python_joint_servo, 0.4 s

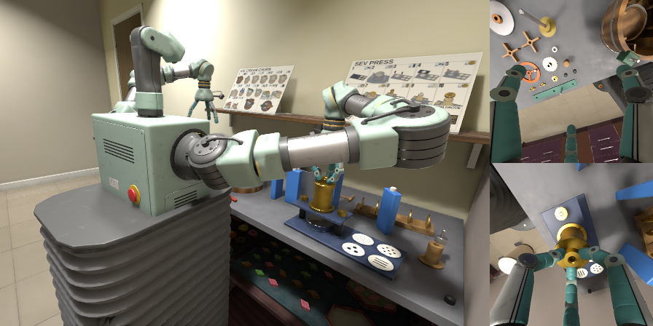R joints 128 70 -107 118 -113 124 -113, 374 -364 982, 0 1 -100, 47 -88 0, 22, tips 0 -18 146, 17 11 146, -16 10 146. L joints 133 42 -114 80 -105 127 -100, 501 308 1095, 0 0 -100, 0 -100 0, 142, tips 0 82 147, 71 -41 147, -71 -41 147. Torso joints 248. Base. Camera -304 -548 1213, 77 57 -28, 60 -80 4
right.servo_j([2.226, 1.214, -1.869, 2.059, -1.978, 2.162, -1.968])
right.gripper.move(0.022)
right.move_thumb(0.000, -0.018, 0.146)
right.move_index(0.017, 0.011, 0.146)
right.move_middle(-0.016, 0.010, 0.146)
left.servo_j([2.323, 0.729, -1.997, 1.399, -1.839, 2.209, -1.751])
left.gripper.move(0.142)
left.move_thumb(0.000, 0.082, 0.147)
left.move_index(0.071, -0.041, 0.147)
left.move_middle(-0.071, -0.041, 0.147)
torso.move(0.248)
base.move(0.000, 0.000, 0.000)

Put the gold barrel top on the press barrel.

right.servo_j([2.114, 1.217, -1.741, 2.061, -2.035, 2.219, -0.906])
right.gripper.move(0.007)
right.move_thumb(0.001, -0.007, 0.141)
right.move_index(0.002, 0.000, 0.138)
right.move_middle(-0.002, 0.002, 0.138)
left.servo_j([2.322, 0.727, -1.998, 1.395, -1.839, 2.210, -1.753])
